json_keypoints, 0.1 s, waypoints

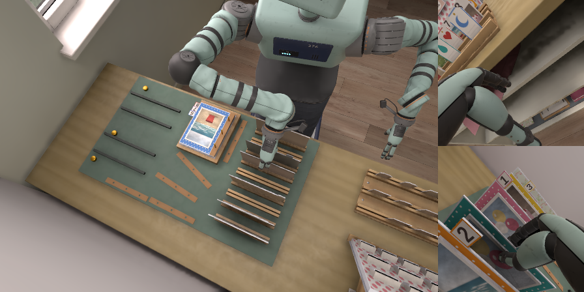R 520 -28 904, 3 0 -100, 98 -18 3, 1, tips 13 34 104, 17 47 105, 4 47 105. L 287 384 720, -1 0 -100, -100 0 1, 81, tips 13 10 103, 18 -89 104, 3 -90 105. Base. Camera 839 -5 1832, -34 -19 -92, -26 96 -10
{"right": {"points": [516.4, -27.5, 1024.3, 509.6, -25.9, 904.1, 529.8, -29.7, 904.6], "thumb": [12.7, 33.8, 104.1], "index": [17.2, 46.6, 105.0], "middle": [3.6, 47.2, 104.6]}, "left": {"points": [287.7, 384.5, 840.0, 236.7, 384.0, 720.3, 337.3, 384.1, 719.8], "thumb": [12.7, 10.3, 103.3], "index": [17.8, -89.0, 104.3], "middle": [3.4, -89.5, 105.2]}, "base": [0.0, 0.0, 0.000]}

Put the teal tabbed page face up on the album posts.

{"right": {"points": [518.1, -33.9, 1042.8, 510.2, -32.0, 922.6, 530.4, -35.8, 923.0], "thumb": [13.8, 44.9, 99.8], "index": [16.9, 40.2, 102.5], "middle": [3.7, 43.8, 103.0]}, "left": {"points": [287.2, 384.1, 840.0, 236.8, 384.0, 720.1, 337.4, 384.1, 720.0]}, "base": [-0.3, 0.0, 0.000]}
